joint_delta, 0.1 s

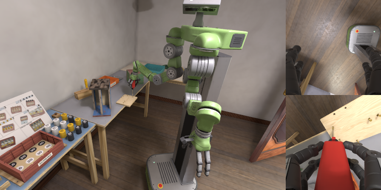R joints 55 -15 57 65 142 115 53, 339 -573 961, 13 -19 -97, 83 56 0, 34, tips 19 -24 145, 18 27 146, -18 24 145, -18 -25 145. L joints 72 -51 91 78 105 165 123, 173 473 1066, 0 0 -100, 0 -100 0, 126, tips 18 74 147, 18 -74 147, -18 -74 147, -18 74 147. Torso joints 830. Base. Camera 509 874 1620, -17 -87 -47, -98 17 5

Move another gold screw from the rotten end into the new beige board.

R492584484405465544481485t499537480i500447466m500448465r500552466 L499500499501500500501500 B500500500
